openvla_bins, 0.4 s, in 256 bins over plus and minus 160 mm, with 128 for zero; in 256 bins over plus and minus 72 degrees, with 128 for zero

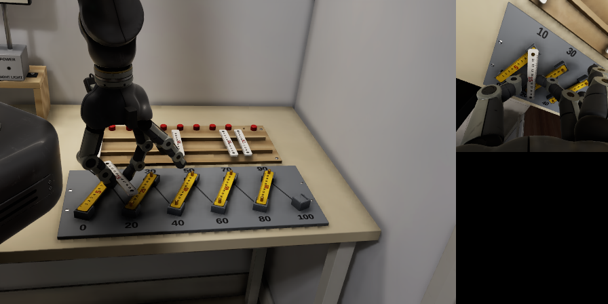R -197 36 822, -8 85 52, 79 -26 55, 14, tips 0 -20 176, 30 111 168, 0 17 178, -30 111 167. Camera 520, 10 -86 -50

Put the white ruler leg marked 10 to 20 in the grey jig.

128 135 130 127 131 129 0 128 128 128 128 128 128 128 128 128 128 128 128
